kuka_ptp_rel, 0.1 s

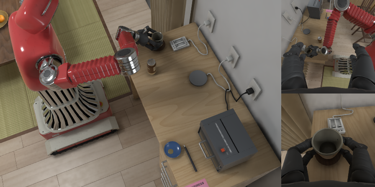R joints 118 20 -124 110 -144 70 26, 659 -75 776, 80 -5 -59, -7 -100 -1, 51, tips 19 -35 147, 18 32 146, -18 33 146, -18 -36 146. L joints 109 30 -44 100 -66 90 -91, 462 19 1153, 3 -74 -67, -99 -9 5, 126, tips 18 74 147, 18 -74 147, -18 -74 147, -18 74 147. Torso joints 244. Camera 276 -1020 2160, 11 43 -90, 93 -36 -6

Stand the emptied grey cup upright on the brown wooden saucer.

R: GRIP(49.4)
R: SET_thumb({thumb_x 0.1, thumb_y -11.1, thumb_z 2.1})
R: SET_index({index_x 0.0, index_y 17.5, index_z 4.3})
R: SET_middle({middle_x 0.0, middle_y 18.4, middle_z 4.2})
R: SET_ring({ring_x 0.0, ring_y -16.8, ring_z 3.5})
